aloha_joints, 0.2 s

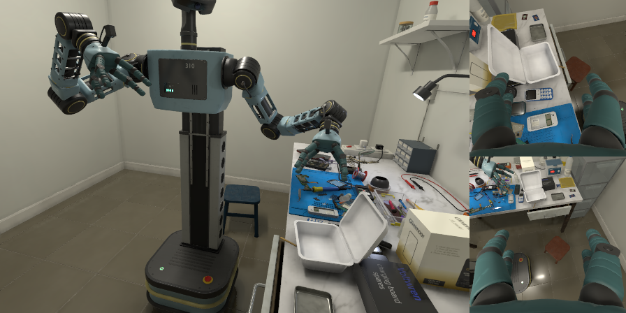R joints 59 29 -34 114 -95 87 -101, 447 -3 388, 15 74 -66, 98 -19 1, 112, tips 19 -66 131, 19 66 131, -19 66 131, -19 -66 131. L joints -35 18 68 120 -101 82 -140, 296 525 175, 72 -13 -68, -21 -98 -4, 112, tips 19 66 131, 19 -66 131, -19 -66 131, -19 66 131. Torso joints 697. Camera 1027 432 438, -92 -22 -32, -24 97 5
[-0.609, 0.316, 1.182, 2.090, -1.768, 1.426, -2.436, 1.00, 0.019, 0.066, 0.131, 0.019, -0.066, 0.131, -0.019, -0.066, 0.131, -0.019, 0.066, 0.131, 1.021, 0.507, -0.592, 1.987, -1.655, 1.516, -1.760, 1.00, 0.019, -0.066, 0.131, 0.019, 0.066, 0.131, -0.019, 0.066, 0.131, -0.019, -0.066, 0.131, 0.697]

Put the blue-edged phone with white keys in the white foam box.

[-0.582, 0.348, 1.087, 1.916, -1.863, 1.375, -2.504, 1.00, 0.019, 0.066, 0.131, 0.019, -0.066, 0.131, -0.019, -0.066, 0.131, -0.019, 0.066, 0.131, 1.022, 0.506, -0.592, 1.986, -1.654, 1.516, -1.760, 1.00, 0.019, -0.066, 0.131, 0.019, 0.066, 0.131, -0.019, 0.066, 0.131, -0.019, -0.066, 0.131, 0.697]
